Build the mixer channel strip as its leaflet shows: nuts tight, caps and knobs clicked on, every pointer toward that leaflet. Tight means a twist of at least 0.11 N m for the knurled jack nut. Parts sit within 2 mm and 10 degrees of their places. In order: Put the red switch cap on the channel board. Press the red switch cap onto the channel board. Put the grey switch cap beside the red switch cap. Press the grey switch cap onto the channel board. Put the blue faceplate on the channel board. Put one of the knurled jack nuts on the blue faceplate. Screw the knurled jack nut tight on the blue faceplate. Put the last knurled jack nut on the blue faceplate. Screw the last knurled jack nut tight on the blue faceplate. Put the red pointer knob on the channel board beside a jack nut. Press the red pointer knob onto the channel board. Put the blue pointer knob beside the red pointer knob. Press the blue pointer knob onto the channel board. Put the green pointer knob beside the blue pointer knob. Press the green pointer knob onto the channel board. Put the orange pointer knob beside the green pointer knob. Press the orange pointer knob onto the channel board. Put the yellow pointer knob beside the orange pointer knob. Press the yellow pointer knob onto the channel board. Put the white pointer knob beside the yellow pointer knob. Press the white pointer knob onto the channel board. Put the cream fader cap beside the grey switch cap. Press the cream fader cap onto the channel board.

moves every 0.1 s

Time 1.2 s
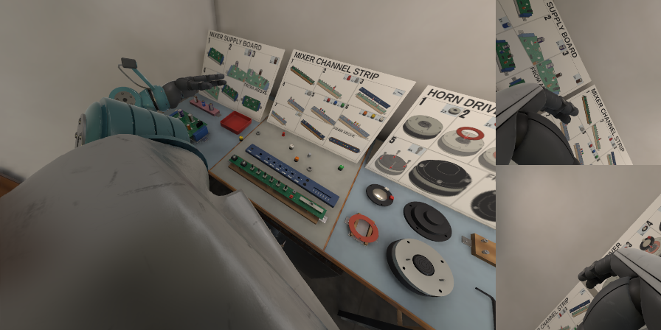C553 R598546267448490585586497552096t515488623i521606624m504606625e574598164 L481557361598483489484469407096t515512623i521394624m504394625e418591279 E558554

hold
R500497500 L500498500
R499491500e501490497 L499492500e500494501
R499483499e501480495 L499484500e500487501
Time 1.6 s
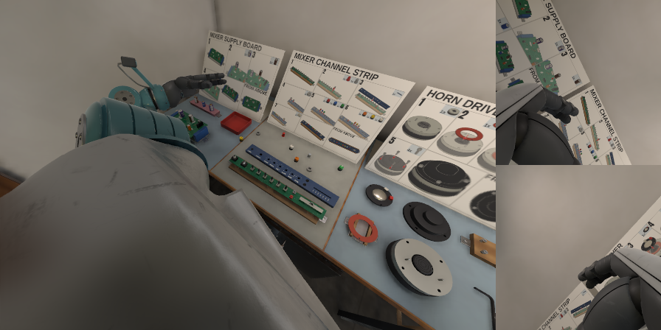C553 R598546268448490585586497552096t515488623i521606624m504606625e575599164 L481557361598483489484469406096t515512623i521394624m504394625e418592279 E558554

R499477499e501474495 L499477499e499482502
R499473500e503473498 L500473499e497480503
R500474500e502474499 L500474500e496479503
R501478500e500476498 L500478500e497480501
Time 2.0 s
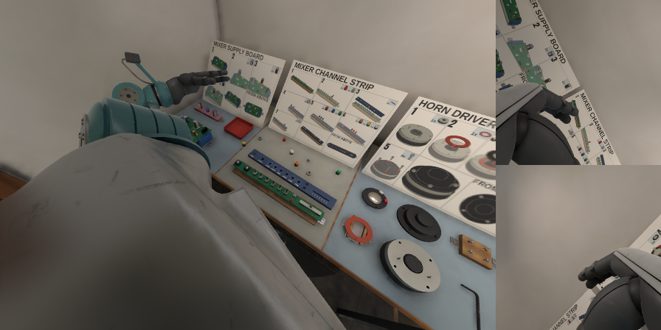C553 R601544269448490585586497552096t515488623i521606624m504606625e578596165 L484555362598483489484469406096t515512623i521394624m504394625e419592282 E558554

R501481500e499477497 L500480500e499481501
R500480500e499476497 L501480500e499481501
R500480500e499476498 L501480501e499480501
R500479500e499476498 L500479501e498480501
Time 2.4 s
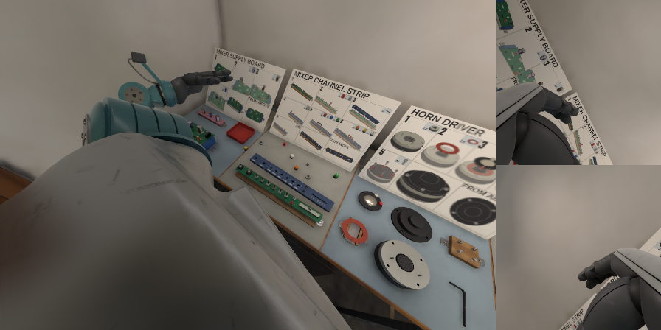C553 R603544270448490585586497552096t515488623i521606624m504606625e580595165 L486556364598483489484468407096t515512623i521394624m504394625e421593284 E558554

R500480501e499476498 L500479500e499480501
R501484501e497477497 L500483500e501482499
R501492500e497484496 L501491500e502488498
hold
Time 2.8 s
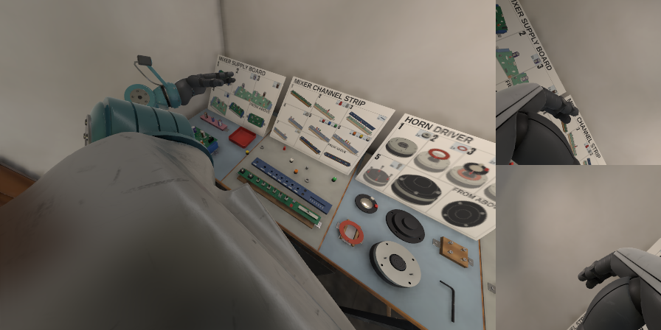C553 R605547271448490585586497552096t515488623i521606624m504606625e581595165 L488558365598483489484469406096t515512623i521394624m504394625e423595285 E558554

hold
hold
hold
R500499500
E491499
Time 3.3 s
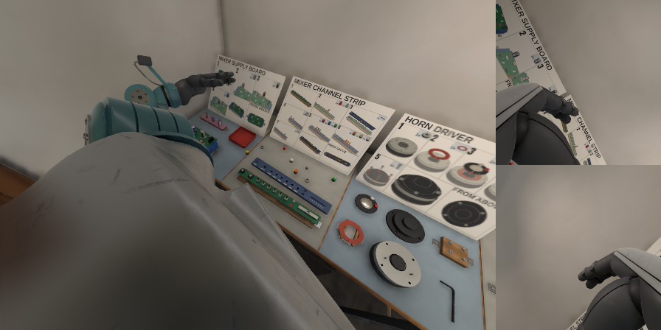C553 R605547271448490585586497552096t515488623i521606624m504606625e581594165 L488558365598483489484469407096t515512623i521394624m504394625e423594285 E558554

E468495
E439490
E420486
E420486
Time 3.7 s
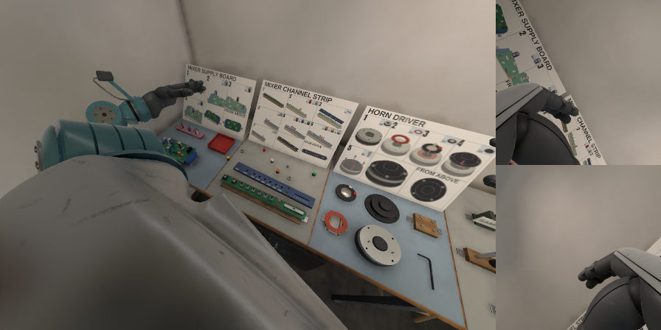C551 R594547291432490573573497568096t515488623i521606624m504606625e593595182 L461558359598483509503468405096t515512623i521394624m504394625e414595267 E546552

E443490
hold
hold
hold
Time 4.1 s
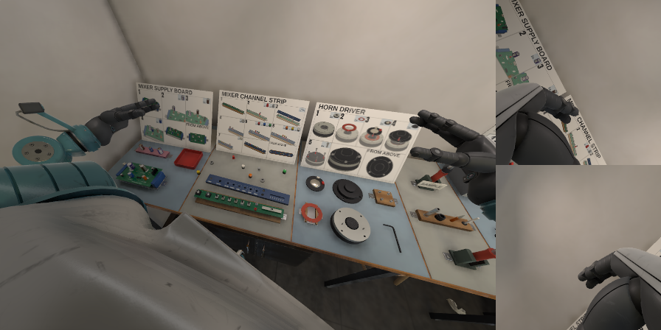C549 R581548307419490558559497581096t515488623i521606624m504606625e600596200 L437559348595483527521468407096t515512623i521394624m504394625e408596249 E535550

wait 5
Li501500500m501500500
Li502500500
Li502500500m502500500
hold
hold
hold
hold
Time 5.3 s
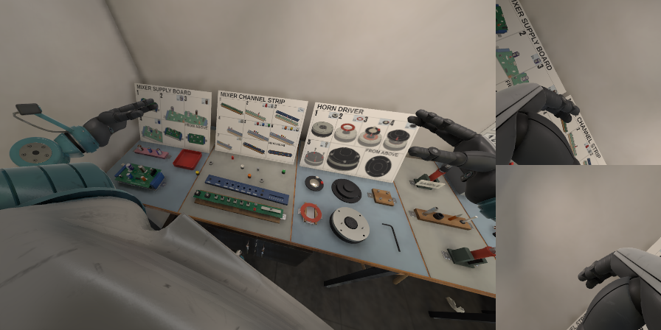C549 R581548308419490558558497581096t515488623i521606624m504606625e601596200 L436559348594483528522469408096t515512623i523394624m506394625e408596248 E535550

R502500498 L502500502505505508500t500499500i500505501m500502500
R505500495 L504501503510511517500t500493501i500510501m500507500
R510500492 L506501504514515524500t500488501i501514501m500512500
R514500488 L508501504515516526500t500485501i501512500m500512500
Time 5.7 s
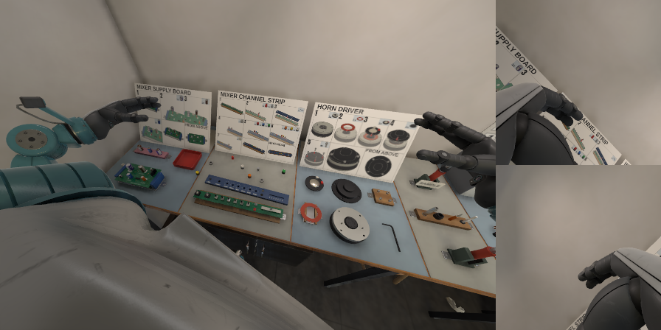C549 R584548305419490558558497581096t515488623i521606624m504606625e602595198 L438560348599505511512488401082t515503624i524407626m506403625e404594255 E535550

R518500483 L509500503516517527500t500487500i500511500m500512500
R521500480 L509500503516517528500t500488500i500511500m500512500
R523500478 L510500503517517528500t500487500i500511500m500512500
R525500476 L510501503516517528500t500487500i500511500m500512500
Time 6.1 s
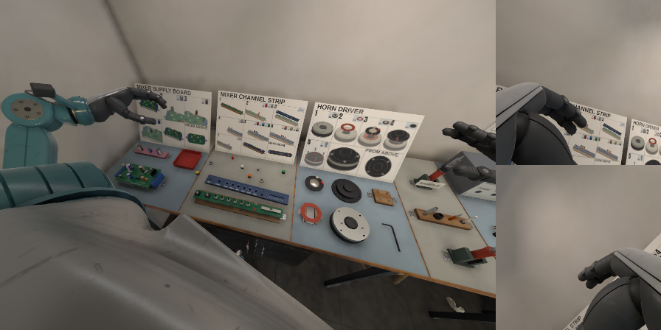C549 R592548296419490558558498581096t515488623i521606624m504606625e604593189 L442562349590543493486512402052t515487624i524421626m506418625e397588268 E535550

R528500474 L511501503516517527500t500489500i500512500m500512500
R529500473 L511501502516516527500t500491500i500506500m500512500
R529500473 L512501501516516527500t500493500i500506500m500505500
R528500474 L512502501516517528500t500497500m500505500
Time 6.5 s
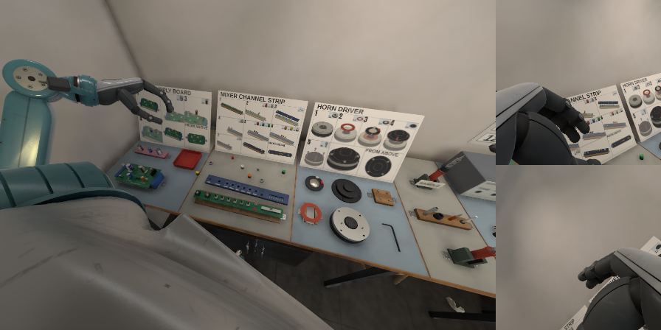C549 R605548285419490558558497581096t515488623i521606624m504606625e603592181 L446564349563577489456523413030t515476625i524431626m506430625e392579279 E535550

R527500474 L512502501516517528500t500501500i500502500m500501500
R527500475 L512502501516517527500t501489497i499507498m500507498
R525500477 L513503500516517527500t500498500i500501500m500501500e493475518
R522500480 L513504499516517527500t500491498i500504499m500504499e494474517
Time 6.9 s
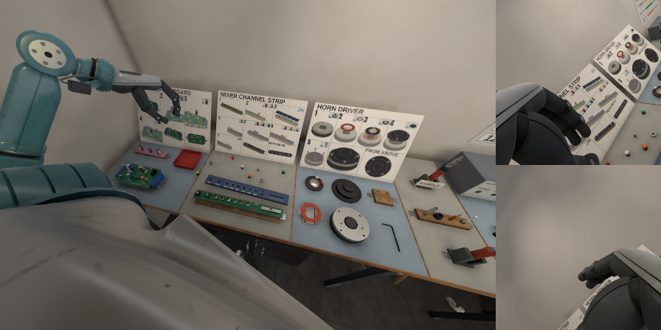C549 R615548274419490558558497581096t515488623i521606624m504606625e602591176 L450566350525597499427518434021t516471624i524435625m506434625e388569288 E535550

R519500483 L513504499516517527500t499504501i500497501m500498501
R515500486 L512504499516516527500
R511500490 L511504499514514523500
R507500493 L508504499511512518500
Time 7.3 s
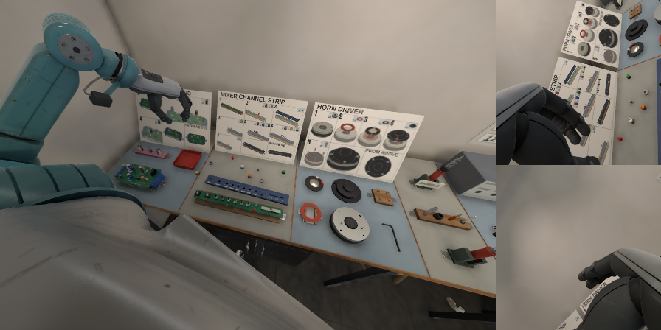C549 R621548269419490558558497581096t515488623i521606624m504606625e603590175 L453568350491598519411501454025t515474624i523433626m506433625e387560295 E535550

R503500497 L504502500506507511500
hold
hold
hold
B499499500
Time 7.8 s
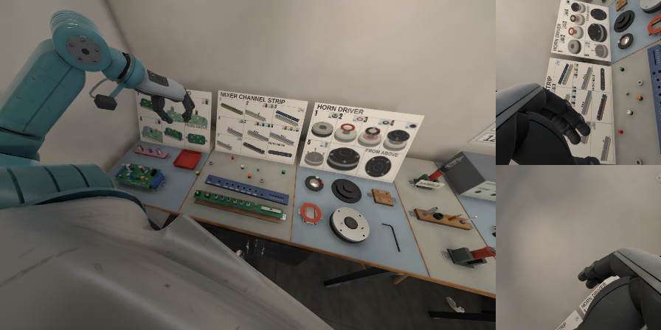C549 R622548268419490558558497581096t515488623i521606624m504606625e603590174 L453568350485596523409496458026t515474624i523433626m506433625e388557297 E535550

B494492500
B485481500
B476471500
B472467501
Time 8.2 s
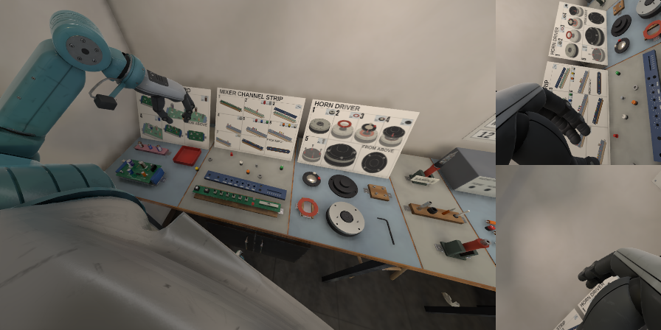C549 R622548268419491558558498581096t515488623i521606624m504606625e603590174 L453568350486596522409496458026t515474624i523433626m506433625e388557297 E535550

B476470501
B485481500
hold
hold
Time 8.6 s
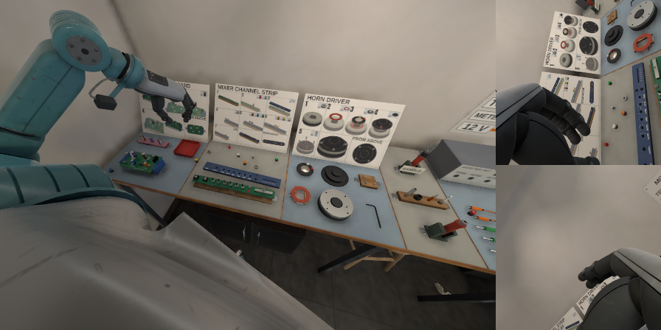C549 R622548268419490558558497581096t515488623i521606624m504606625e602590175 L453568351485596523410497458026t515474624i523433626m506433625e387558298 E535550

hold
hold
hold
hold
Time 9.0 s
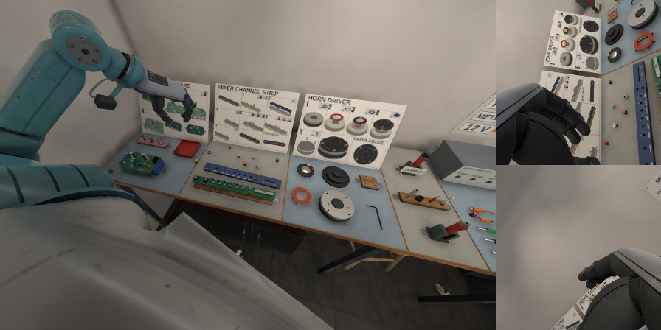C549 R622548268419490558558497581096t515488623i521606624m504606625e603590175 L453568350486596523409497458026t515474624i523433626m506433625e388558298 E535550

hold
hold
hold
L499509508502492497500
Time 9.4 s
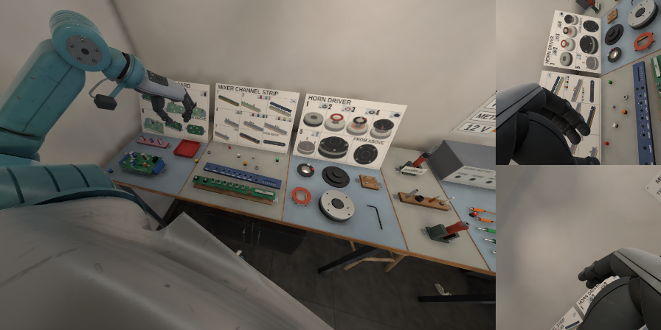C549 R622548268419490558558497581096t515488623i521606624m504606625e603590175 L453568350486596523409497458026t515474624i523433626m506433625e388558297 E535550

L496522517505483494500
L494537526507474491500
L493547532509468488500
L493553535510465486500
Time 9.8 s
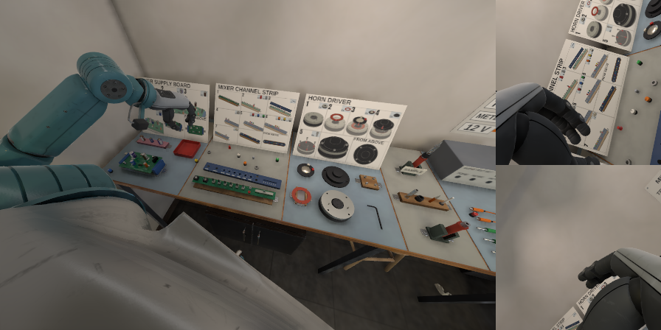C549 R622548268419490558558497581096t515488623i521606624m504606625e603590174 L452579359488596526425508434026t515474624i523433626m506433625e387565290 E535550

L493556536510465486500
L493557536510465485500
L493556535509466484500
L493555534508467484500
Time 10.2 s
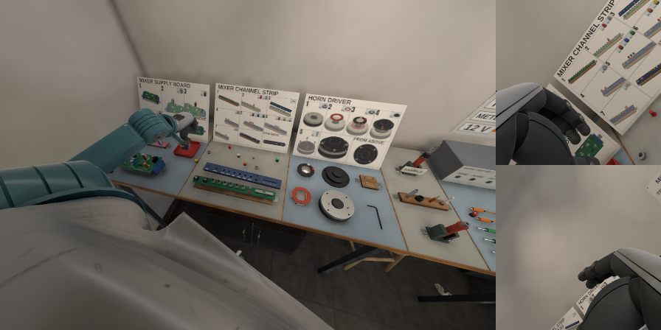C549 R622548268419490558558497581096t515488623i521606624m504606625e603590174 L449606376494594534477532408026t515474624i523433626m506433625e395581286 E535550

L494553533508469484500
L497542526506475487500
L499529517504483491500
L499515509502491496500
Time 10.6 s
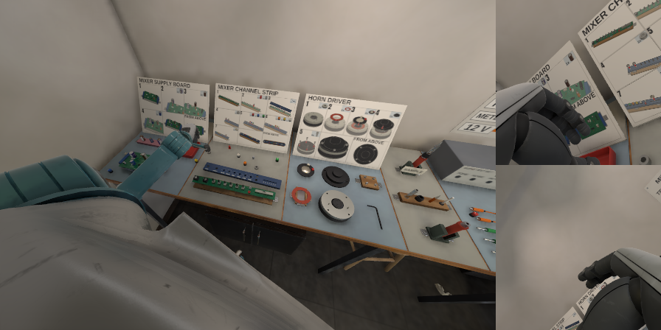C549 R622548268419490558558498581096t515488623i521606624m504606625e603590174 L447623387498592540517540410026t515474624i523433626m506433625e413599284 E535550

L500506503
hold
hold
hold
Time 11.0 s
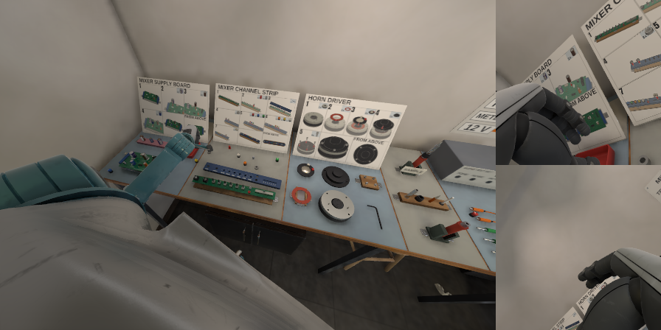C549 R622548268419490558558497581096t515488623i521606624m504606625e603590174 L447625388498591541520540411026t515474624i523433626m506433625e415600284 E535550

B507495500
B518485500
L502500501500500500500 B530476501
B538469501
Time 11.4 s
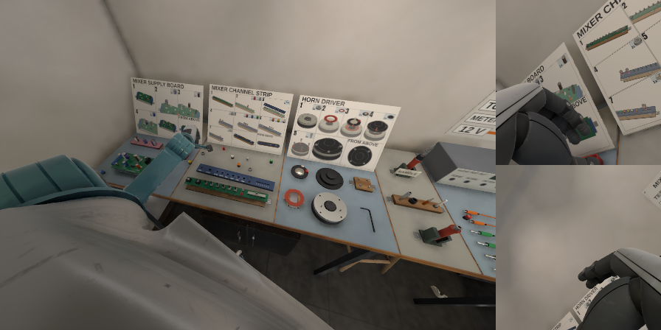C549 R622548268419490558558497581096t515488623i521606624m504606625e600590174 L447625388498591541520540411026t515474624i523433626m506433625e413600284 E535550

B542466501
B541466500
B536471500
B526479501
